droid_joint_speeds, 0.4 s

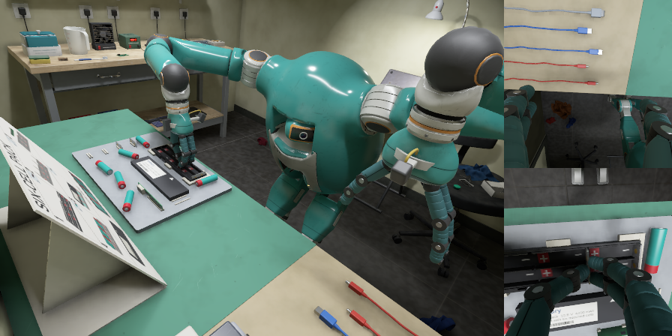R joints 106 73 -70 122 98 -81 -17, 441 -152 861, 0 13 -99, 0 99 13, 0, tips 0 -7 145, 12 8 146, -12 8 146. L joints 153 103 -105 100 -69 104 -63, 441 419 1037, 0 0 -100, 0 -100 0, 126, tips 0 75 145, 12 -74 147, -12 -74 147. Torso joints 369. Base. Camera 855 503 1324, -63 -58 -52, -72 69 10

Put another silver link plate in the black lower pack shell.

[0.01, 0.00, 0.01, 0.00, 0.01, -0.01, 0.00, 1.00, 0.000, -0.035, 0.015, 0.000, 0.025, 0.009, 0.000, 0.024, 0.008, 0.00, 0.00, 0.00, 0.00, 0.00, 0.00, 0.00, 0.00, 0.000, 0.000, 0.000, 0.000, 0.000, 0.000, 0.000, 0.000, 0.000, 0.000, 0.000, 0.000, 0.000]
